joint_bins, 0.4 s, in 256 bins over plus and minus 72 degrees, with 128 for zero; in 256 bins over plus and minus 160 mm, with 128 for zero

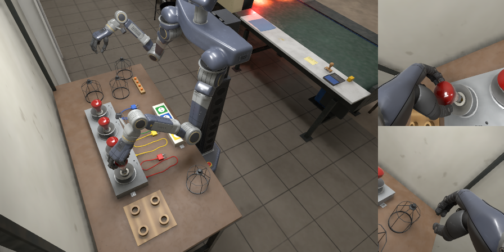R joints 78 38 -32 107 61 -87 -25, 452 -429 278, 34 5 -94, 93 14 34, 20, tips 15 29 124, 24 65 126, 7 64 125, -10 40 66, -21 39 59. L joints 30 39 -30 92 7 -91 20, 575 290 181, 0 0 -100, -95 -31 0, 51, tips 16 -12 125, 24 -78 125, 6 -78 125, -10 -42 56, -22 -41 51. Torso joints 627. Base. Camera 610 877 1117, -34 -52 -78, -88 48 6

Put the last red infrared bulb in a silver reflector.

128 128 128 128 128 128 128 55 128 128 128 128 128 128 128 128 128 128 128 128 128 128 128 128 126 128 128 127 130 128 96 128 127 127 128 128 128 128 128 128 128 128 128 128 128 128 128 128 128 128
